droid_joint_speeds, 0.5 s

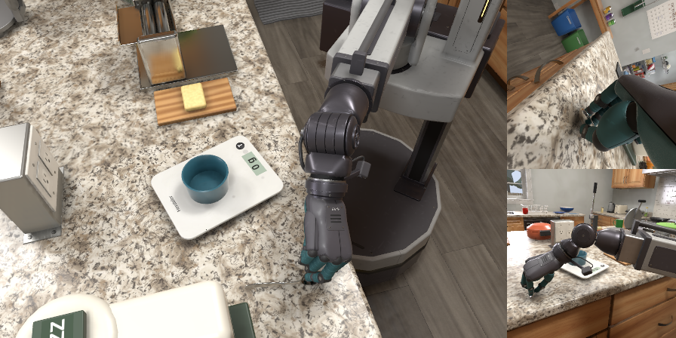R joints -9 99 32 13 -52 -52, 689 128 935, 39 -21 -90, 64 76 10, 3, tips 15 39 122, 24 59 122, 7 55 123, -8 29 64, -18 31 56. Torso joints 525. Camera 989 239 1623, -50 -36 -79, -53 85 -5

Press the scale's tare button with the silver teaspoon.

[0.00, 0.02, 0.003, -0.01, -0.02, 0.01, 0.77, 0.001, -0.021, -0.001, 0.000, 0.021, 0.002, 0.000, 0.024, 0.000, 0.000, 0.001, 0.010, 0.001, -0.001, 0.009, 0.000]
